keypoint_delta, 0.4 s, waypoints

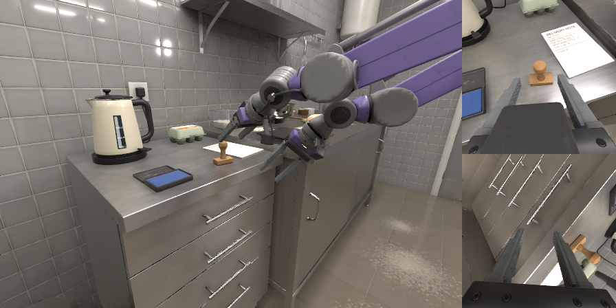R 119 232 581, -58 77 28, -79 -61 3, 48. L 3 137 633, -43 59 68, 85 0 53, 62. Camera 1110, 0 29 96, 100 0 0

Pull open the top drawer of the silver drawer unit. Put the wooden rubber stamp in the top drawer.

R459569455469470530505459555 L500505504498496503498496503
